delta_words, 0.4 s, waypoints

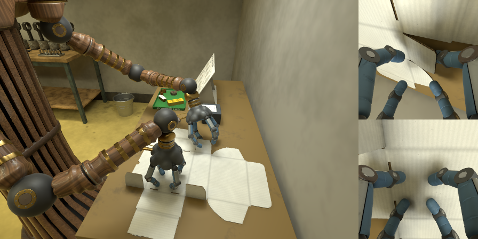R -54 641 536, -2 100 -2, 84 3 54, 62, tips 0 -45 177, 38 0 176, 0 36 175, -39 0 176. L 134 613 743, 32 81 -50, -44 59 68, 74, tips 0 47 179, 47 0 179, 0 -47 179, -47 0 179. Base. Camera 659, 0 55 84, 100 1 0

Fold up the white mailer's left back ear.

R right 2 down 18 away 1 tipaway 2 tipright 2 open 10t500501501i507500503m500508504r493500503 L left 8 up 44 near 18 tipnear 8 tipright 5 open 1t500502500i500500500m500500500r500500500 B500500500
